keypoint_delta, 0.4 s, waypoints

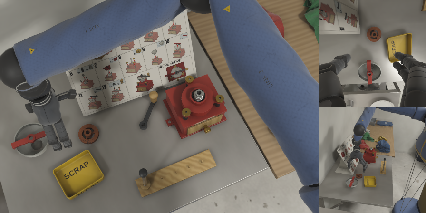R -314 1066 407, 0 100 -2, 29 -2 -96, 121, tips 0 -72 177, 15 71 178, -15 71 178. Base. Camera 1213, -1 92 40, 100 1 0

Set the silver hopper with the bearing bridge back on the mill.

R396518474484497503513501504t500500500i500500500m500500500 B500500500
